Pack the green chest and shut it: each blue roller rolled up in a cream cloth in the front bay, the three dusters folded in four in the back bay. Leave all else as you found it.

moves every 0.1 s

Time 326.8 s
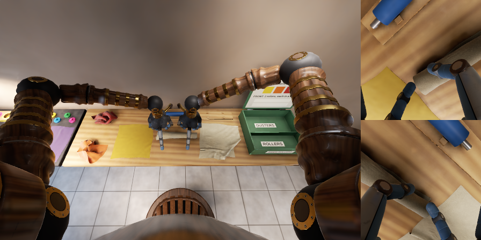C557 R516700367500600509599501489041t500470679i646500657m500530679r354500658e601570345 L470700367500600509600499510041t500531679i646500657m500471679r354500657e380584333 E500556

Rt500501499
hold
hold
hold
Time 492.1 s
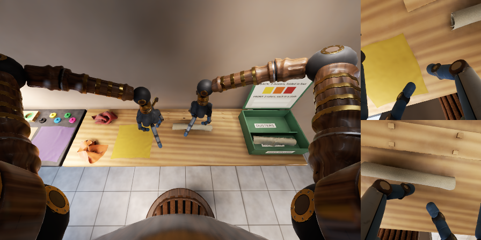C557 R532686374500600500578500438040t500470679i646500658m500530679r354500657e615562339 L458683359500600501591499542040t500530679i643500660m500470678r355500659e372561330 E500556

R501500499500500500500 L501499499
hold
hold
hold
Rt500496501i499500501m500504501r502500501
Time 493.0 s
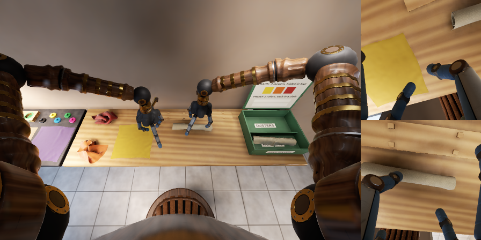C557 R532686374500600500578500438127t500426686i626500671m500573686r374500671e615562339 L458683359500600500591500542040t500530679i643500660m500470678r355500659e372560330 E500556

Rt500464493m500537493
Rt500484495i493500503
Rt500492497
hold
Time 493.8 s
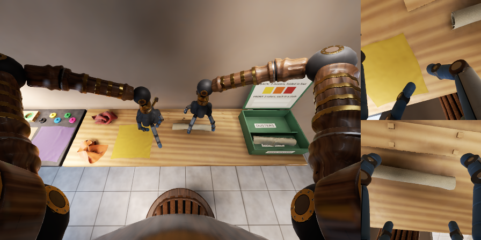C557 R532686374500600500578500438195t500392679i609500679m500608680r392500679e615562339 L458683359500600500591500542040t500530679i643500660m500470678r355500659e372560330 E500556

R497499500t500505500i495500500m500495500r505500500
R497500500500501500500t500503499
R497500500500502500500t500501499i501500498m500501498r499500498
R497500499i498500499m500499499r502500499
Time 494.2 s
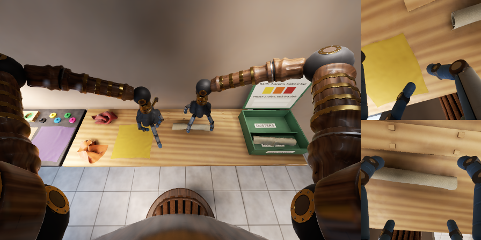C557 R530686374500600500577500436186t500397679i603500679m500603680r397500679e614562340 L458683359500600500591500542040t500530679i643500660m500470678r355500659e372560330 E500556

R497500499500501500500t500503499i496500499m500497499r504500499
R497500500501501500500t500504500i496500500m500497500r504500500
R497500500501502500500t500504500i496500500m500496500r504500500
R497501500t500503500i495500500m500496500r505500500
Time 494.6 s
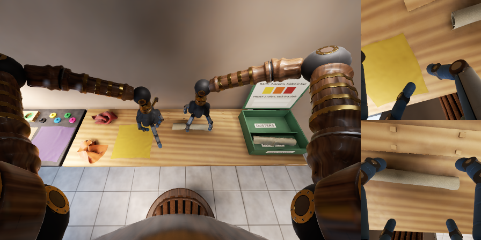C557 R529686374500600500575500434178t500402679i598500679m500599679r402500679e613563341 L458683359500600500591500542040t500530679i643500660m500470678r355500659e372560330 E500556

R497501500500501500500t500503500m500496500r505500500
R497501500500501500500t500505500i496500500m500494500r505500500
R497500500500502500500t500508500i495500500m500496500r505500500
R496500500t500505500i495500500m500494500r505500500
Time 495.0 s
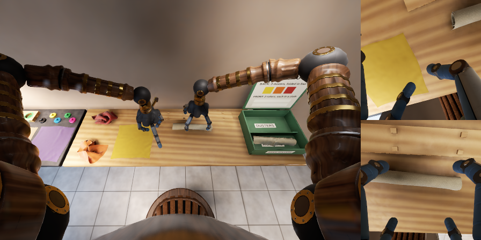C557 R527687375500600500574500432165t500409679i592500679m500593679r409500679e611564341 L458683359500600500591500542040t500530679i643500660m500470678r355500659e372560330 E500556

R496501500500501500500t500507500i495500500r505500500
R497502500500501500500t500503500i495500500m500494500r505500500
R497501500500501500500t500506500i495500500r505500500
R497501500500502500500t500502500i495500500m500494500r505500500
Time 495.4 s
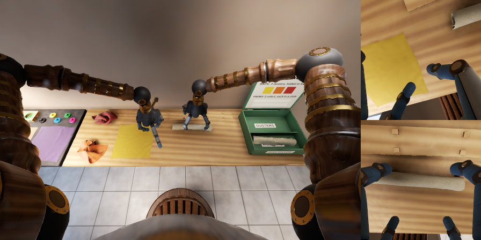C557 R525688375500600500573499431153t500414679i586500679m500587679r414500679e610565342 L458683359500600500591500542040t500530679i643500660m500470678r355500659e372560330 E500556

R497501500t500507500i495500500r505500500
R497502500t500503500i495500500m500494500r505500500
R497502500501501500500t500507500i495500500r505500500
R497502500501502500500t500503500i495500500m500496500r505500500
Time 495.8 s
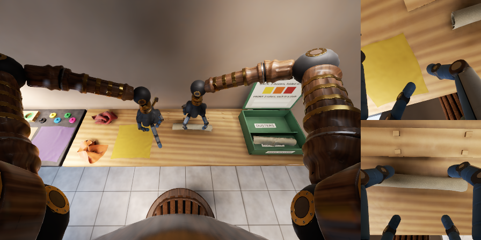C557 R524689376500600500571500430141t500421679i581500679m500581679r420500679e608566343 L458683359500600500591500542040t500530679i643500660m500470678r355500659e372560330 E500556

R497502499t500507500i495500500m500496500r505500500
R498503499500501501500t500503500i495500500m500493500r505500500
R498503499t500507500i495500500m500496500r505500500
R499502500500502500500t500507500i495500500m500494500r505500500
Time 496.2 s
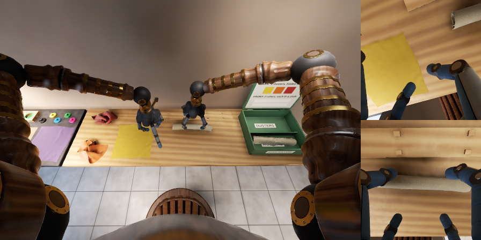C557 R523690376500600500570500429129t500427679i575500679m500576679r426500679e607567343 L458683359500600500591500542040t500530679i643500660m500470678r355500659e372560330 E500556

R498502500t500504500i495500500m500495500r505500500
R498503500500501500500t500504500i495500500m500493500r505500500
R499503499500501500500t500505500i495500500r505500500
R500503499500502500500i495500500m500495500r505500500
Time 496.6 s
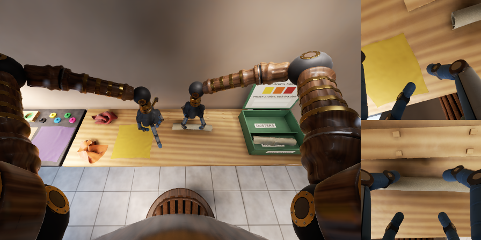C557 R522692376500600500568500427116t500433679i569500679m500569679r432500679e606568343 L458683359500600500591500542040t500530679i643500660m500470678r355500659e372560330 E500556

R500503499t500505500i495500500m500495500r505500500
R500504499501501500500t500505500i495500500m500495500r505500500
R500507499t500505500i495500500m500495500r505500500
R500510499t500505500i495500500m500495500r505500500
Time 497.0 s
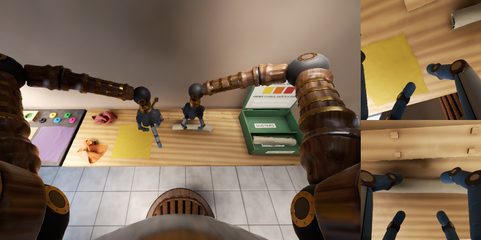C557 R522695377500600500567500426105t500439679i564500679m500564679r437500679e606570344 L458683359500600500591500542040t500530679i643500660m500470678r355500659e372560330 E500556

R501513499t500504500i495500500m500495500r505500500
R501515499t500505500i495500500m500495500r505500500
R500513499500500500500t500504500i495500500m500494500r505500500
R500510498i495500500m500495500r505500500
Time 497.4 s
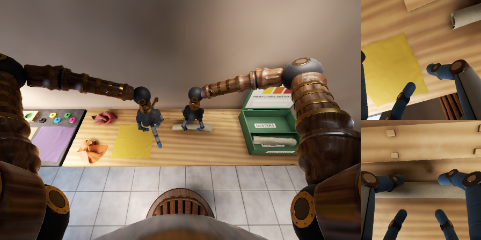C557 R522701376500600500567500426093t500445679i558500679m500558679r443500679e604574344 L458683359500600500591500542040t500530679i643500660m500470678r355500659e372560330 E500556

R501506498t500504499i494500499m500494499r506500499
Rt500509498i487500497m500487497r513500497
Rt500499500i499500500m500499500r501500500
Rt500497501r497500501
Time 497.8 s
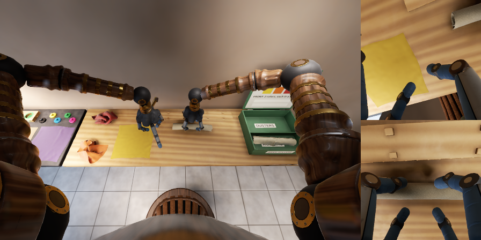C557 R522702376500600500567500426082t500448678i551500678m500550678r450500678e604575344 L458683359500600500591500542040t500530679i643500660m500470678r355500659e372560330 E500556

hold
hold
hold
R501499499m500501500
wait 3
R500502499
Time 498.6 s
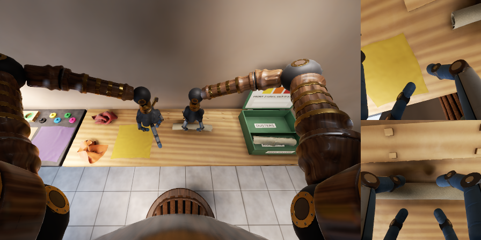C557 R522702376500600500567500426089t500446679i554500679m500555679r446500679e604575344 L458683359500600500591500542040t500530679i643500660m500470678r355500659e372560330 E500556

R500506500
R501509500
R501510499
R500509499
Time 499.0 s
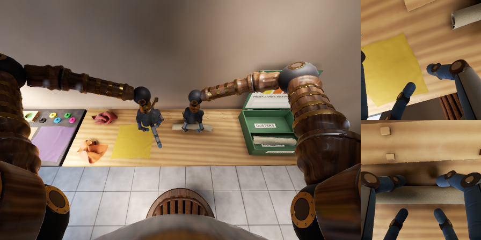C557 R522706377500600500567500426089t500446679i554500679m500555679r446500679e603578343 L458683359500600500591500542040t500530679i643500660m500470678r355500659e372560330 E500556

R500508499t500501500i499500500m500499500r501500500
R501506500
R501504500
R501502499
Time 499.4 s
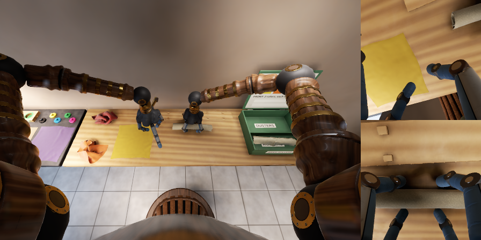C557 R522709377500600500567500426088t500446679i554500679m500554679r446500679e602580343 L458683359500600500591500542040t500530679i643500660m500470678r355500659e372560330 E500556

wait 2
Rt500502500i498500500m500497500r502500500
Rt500505499i494500499m500494499r506500499
Rt500502500i498500500m500498500r502500500
hold
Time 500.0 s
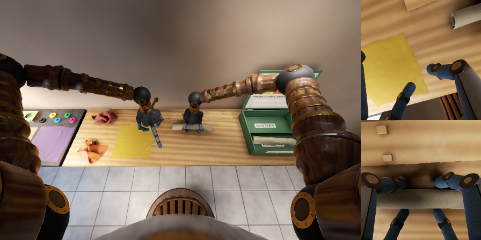C557 R522709377500600500567500426082t500449679i551500678m500551679r449500679e602580343 L458683359500600500591500542040t500530679i643500660m500470678r355500659e372560330 E500556

Rt500501500i499500500m500499500r501500500
Rt500504499i495500499m500494499r505500499
Rt500502500i499500500m500498500r501500500
Rt500504499i494500499m500493499r506500499
Rt500509497i487500496m500487496r513500496
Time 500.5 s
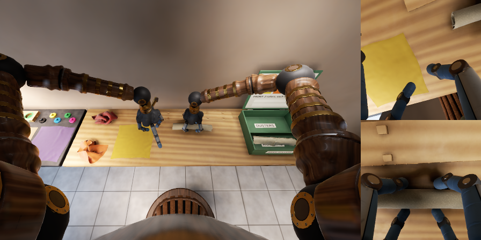C557 R522709377500600500567500426072t500453678i546500678m500545678r454500678e602580343 L458683359500600500591500542040t500530679i643500660m500470678r355500659e372560330 E500556

Rt500500501i500500501m500499500r500500501
Rt500504500i495500499m500495499r505500499
Rt500497502i504500503m500504503r496500503
Rt500502500i497500500m500498500r503500500
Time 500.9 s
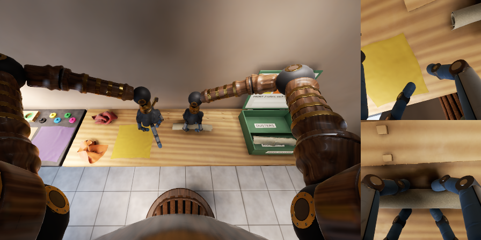C557 R522709377500600500567500426066t500456678i543500678m500542678r458500678e602580343 L458683359500600500591500542040t500530679i643500660m500470678r355500659e372560330 E500556

Rt500508497i488500496m500488496r512500496
Rt500501500i498500500m500498500r502500500
Rt500505499i493500498m500492498r507500498
Rt500498501i502501501m501502501r498499501
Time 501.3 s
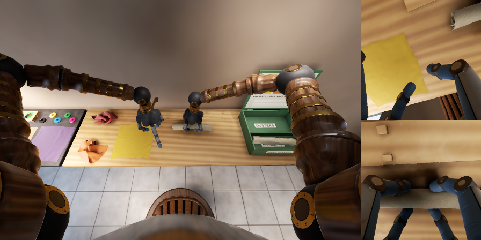C557 R522709377500600500567500426058t500460678i538499677m499538677r463500677e602580343 L458683359500600500591500542040t500530679i643500660m500470678r355500659e372560330 E500556

Rt500505499i493501498m501492498r507500498
Rt500511496i484501494m501484494r515500494
Rt500516493i477501490m501477490r522500490
Rt500516493i477501490m501477490r522499490
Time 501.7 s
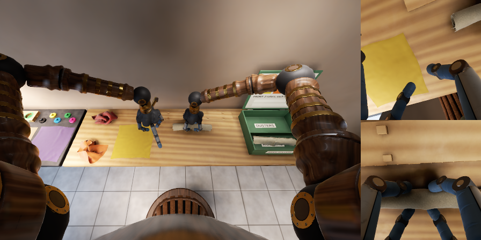C557 R522709377500600500567500426051t500463677i536497677m497534676r466503676e602580343 L458683359500600500591500542040t500530679i643500660m500470678r355500659e372560330 E500556

Ri477503490r522497491
hold
Rm504481491
Rt500514494
hold
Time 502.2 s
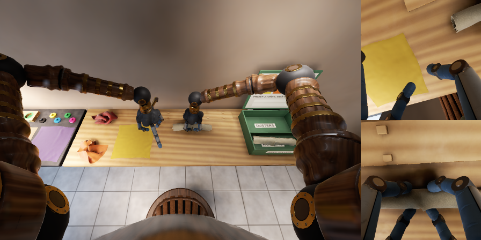C557 R522709377500600500567500426050t500463677i535496677m496532676r467505676e602580343 L458683359500600500591500542040t500530679i643500660m500470678r355500659e372560330 E500556

hold
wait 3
Rt500515494
hold
Rm504481491
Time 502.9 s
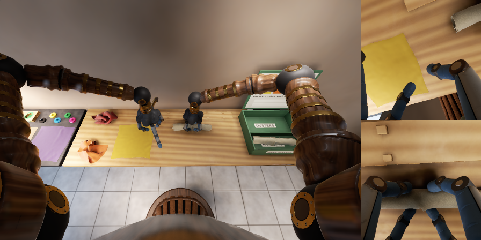C557 R522709377500600500567500426049t500463677i535496677m496532676r467505676e602580343 L458683359500600500591500542040t500530679i643500660m500470678r355500659e372560330 E500556

hold
Ri478504490r520495491
Rm504480491
hold
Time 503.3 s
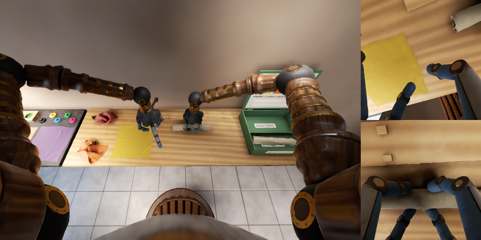C557 R522709377500600500567500426049t500463677i535496677m496532676r467505676e602580343 L458683359500600500591500542040t500530679i643500660m500470678r355500659e372560330 E500556

hold
R500496499
R501492499
R502488498
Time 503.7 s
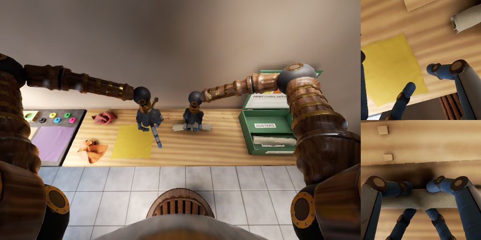C557 R523707376500600500567500426048t500463677i534495676m496531676r467505676e603579343 L458683359500600500591500542040t500530679i643500660m500470678r355500659e372560330 E500556

R502484498t500515494r520495491
R502482498
R503481498i478505491
R504481498i478505490r521495490
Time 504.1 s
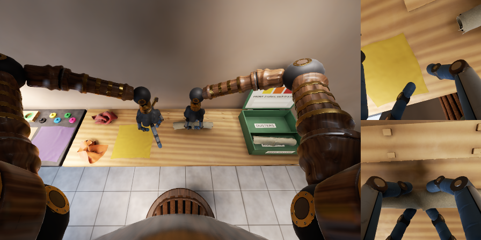C557 R524700376500600500567500426048t500464677i534495677m496531676r468505676e605574343 L458683359500600500591500542040t500530679i643500660m500470678r355500659e372560330 E500556

R504481496t500516493m504480491
R508481494499500500500
R513480493498500500500
R520479489497500500500i478506490
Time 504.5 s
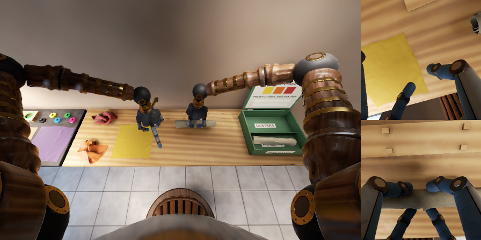C557 R528692374500600498567499426047t500464677i533494677m496531676r468506676e610568341 L458683359500600500591500542040t500530679i643500660m500470678r355500659e372560330 E500556

R526477485497500500500
R531477484498500500500
R533479483497500500500r521494490
R534482483497499500500
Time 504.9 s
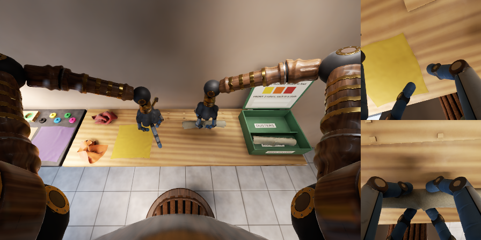C557 R541683367500600495567496426046t500465677i533494677m496531676r468506676e622560335 L458683359500600500591500542040t500530679i643500660m500470678r355500659e372560330 E500556

R534485483497499500500
R534488484497500500500m504480491
R535490486497500500500
R536491485496499500500r521494491
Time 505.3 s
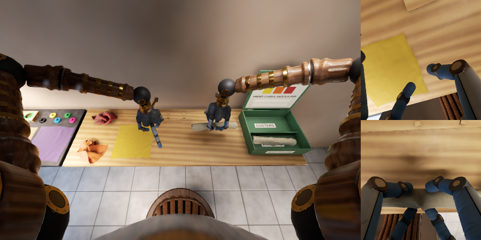C557 R556679360499600491568494427045t500465677i532493677m495530676r469506676e634554326 L458683359500600500591500542040t500530679i643500660m500470678r355500659e372560330 E500556

R538491485496499499500
R539492485496500499500t500515494i478507490
R540492486496500500500t500515494m505480491r521494490
R542492486497499500500i478507489
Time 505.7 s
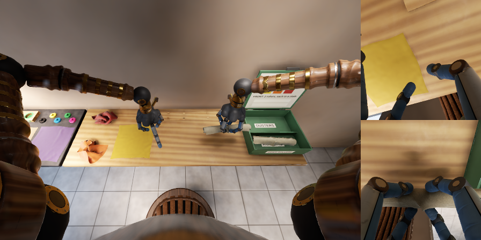C557 R574676354500599486569490428044t500466677i532493677m495530676r469506677e644550315 L458683359500600500591500542040t500530679i643500660m500470678r355500659e371560330 E500556

R542493486497499500500t500516493i477507489m505479490r522494489
R541494486496500500500
R541494488496499500500
R540495489497499500500
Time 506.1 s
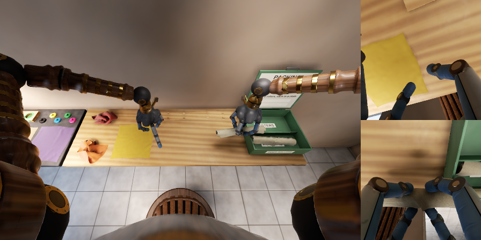C557 R592674349499598481570487430044t500466677i532493677m495530676r470507677e653546303 L458683359500600500591500542040t500530679i643500660m500470678r355500659e371560330 E500556

R539496489497500499500t500516493
R537497490496500499500
R534497491496499500500
R533498492497499500500
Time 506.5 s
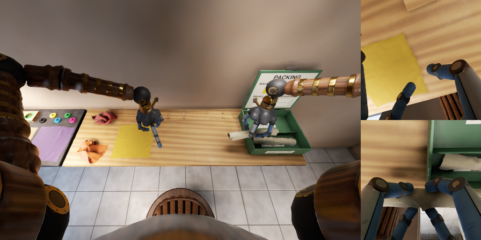C557 R608673344499597475570483431044t500466678i532493677m495530676r470507677e658544294 L457683359500600500591500542040t500530679i643500660m500470678r355500659e371561330 E500556

R534498493497500499500
R534499494497500499500
R534499494497500499500m505478490
R534500494497500499500
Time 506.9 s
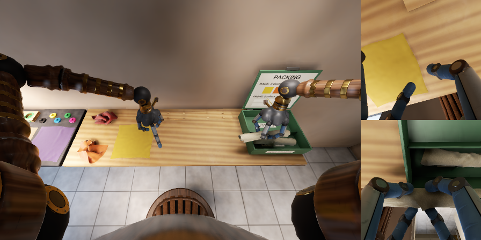C557 R624674342500596471570479432043t500466678i532493677m495529676r470507677e661544287 L457683359500600500591500542040t500530679i643500660m500470678r355500659e371561330 E500556

R534500494497500500500i477507488r522493489
R533500495496500500500
R532500495496500499500t500517492i476508488
R530501496497500499500
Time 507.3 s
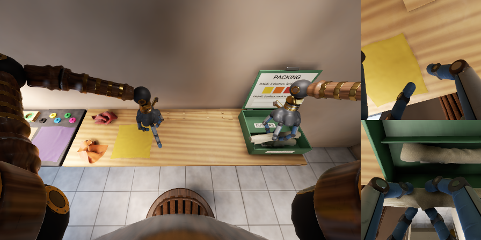C557 R639675340500594466570476433043t500466678i532492677m495529677r471507677e663545284 L457683359500600500591500542040t500530679i643500660m500470678r355500659e371561330 E500556

R527501496497500499500
R523501496497500500500
R520501496497500500500
R516502497497500499500
